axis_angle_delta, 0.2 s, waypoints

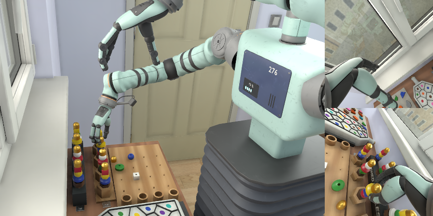R 465 -296 123, -1 -1 -100, 77 64 -2, 27, tips 12 20 105, 20 59 105, 6 59 105. L 482 82 530, 0 0 -100, -100 0 0, 81, tips 13 10 103, 18 -89 104, 3 -90 105. Base. Camera 637 590 705, -36 -82 -45, -93 37 8

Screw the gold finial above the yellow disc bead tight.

right position: 0.2 0.0 0.2; rotation: 0.03 0.00 1.00 26.5; gripper: 2.7; thumb: 0.0 0.0 0.0; index: 0.0 -0.1 0.0; middle: 0.0 -0.1 0.0
left position: 0.0 0.0 0.0
base: 0.0 0.0 0.0
